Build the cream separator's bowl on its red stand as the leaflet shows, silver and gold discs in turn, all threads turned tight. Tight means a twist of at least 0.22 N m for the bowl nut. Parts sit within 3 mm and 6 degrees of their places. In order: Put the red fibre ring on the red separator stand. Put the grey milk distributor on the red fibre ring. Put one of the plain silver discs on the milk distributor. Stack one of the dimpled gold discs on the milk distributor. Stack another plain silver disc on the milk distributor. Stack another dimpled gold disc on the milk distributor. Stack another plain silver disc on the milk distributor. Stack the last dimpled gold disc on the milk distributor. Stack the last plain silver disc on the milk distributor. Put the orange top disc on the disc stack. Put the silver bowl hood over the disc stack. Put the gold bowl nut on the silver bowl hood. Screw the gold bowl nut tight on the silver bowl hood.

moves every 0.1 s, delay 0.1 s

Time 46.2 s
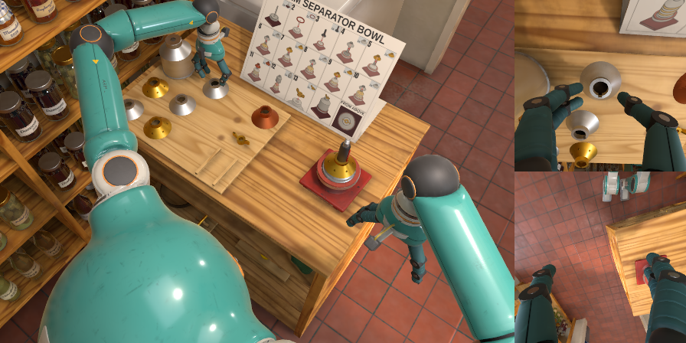C558 R562686326500600500437500578126t500425646i512574647m488574647e578644255 L472737481500600500579500439050t500534645i512467647m488467647e412668437

L502516499
L502515499t500495500i500506500m500505500
L501509500t500495500i500506500m500505500
Lt500495500i500506500m500505500
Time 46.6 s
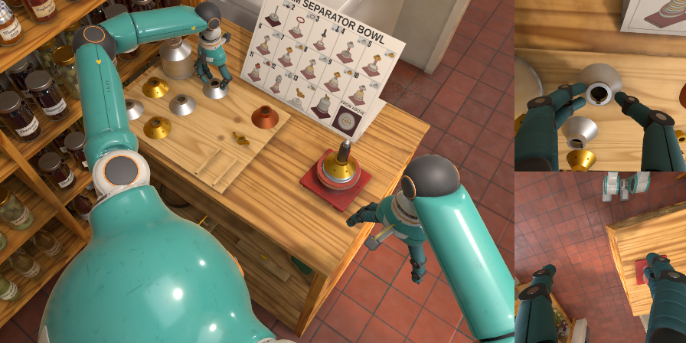C558 R562686326500600500437500578126t500425646i512574647m488574647e578644255 L473742481500600500579500439040t500529646i512472647m488472647e413669438

L500501500t500495500i500506500m500505500
L500500500t500495500i500506500m500505500
Lt500500499i500501500m500505500
Li500501499m500505500
